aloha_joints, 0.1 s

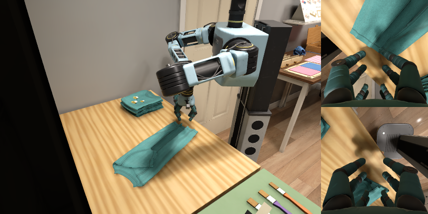R joints 75 33 -109 134 -119 77 105, 248 -58 70, -1 6 -100, -100 -1 1, 37, tips 18 -27 131, 19 27 131, -19 27 131, -19 -27 131. L joints 84 30 -117 135 63 -70 -68, 246 57 69, 0 -6 -100, 100 2 0, 38, tips 19 27 131, 19 -27 131, -19 -27 131, -19 26 131. Torso joints 720. Base. Camera 332 978 651, 4 -87 -50, -100 -4 0
[1.465, 0.516, -2.040, 2.349, 1.096, -1.222, -1.192, 0.34, 0.019, 0.027, 0.131, 0.019, -0.027, 0.131, -0.019, -0.027, 0.131, -0.019, 0.026, 0.131, 1.306, 0.582, -1.901, 2.342, -2.079, 1.342, 1.830, 0.33, 0.018, -0.027, 0.131, 0.019, 0.027, 0.131, -0.019, 0.027, 0.131, -0.019, -0.027, 0.131, 0.720, 0.000, 0.000, 0.000]

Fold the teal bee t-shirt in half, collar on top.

[1.466, 0.515, -2.040, 2.346, 1.099, -1.222, -1.195, 0.34, 0.019, 0.027, 0.131, 0.019, -0.027, 0.131, -0.019, -0.027, 0.131, -0.019, 0.027, 0.131, 1.307, 0.584, -1.901, 2.340, -2.078, 1.341, 1.826, 0.33, 0.018, -0.027, 0.132, 0.019, 0.027, 0.131, -0.019, 0.027, 0.131, -0.019, -0.027, 0.131, 0.720, 0.004, -0.006, 0.042]
